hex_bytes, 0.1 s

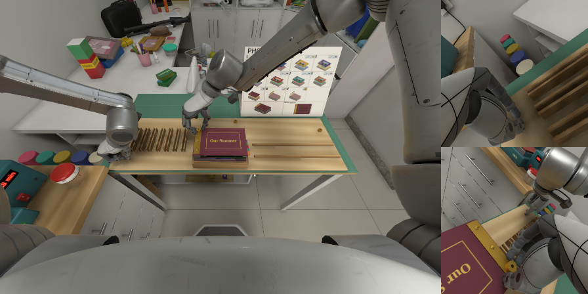R -84 424 383, 0 100 2, -94 1 -33, 20, tips 16 32 135, 25 68 135, 7 68 136, -10 44 71. L -385 513 305, 0 100 1, 100 0 0, 0, tips 17 -42 133, 18 -61 134, 7 -47 79, -11 -44 69. Base. Head 0 55. Camera 536, 0 82 57, 100 0 0

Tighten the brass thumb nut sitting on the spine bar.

7FD7FB8007FE7FB556CE0800800800800800800800800800800800800800800800800800800F84800800800800800800800800800800800800800800800800800
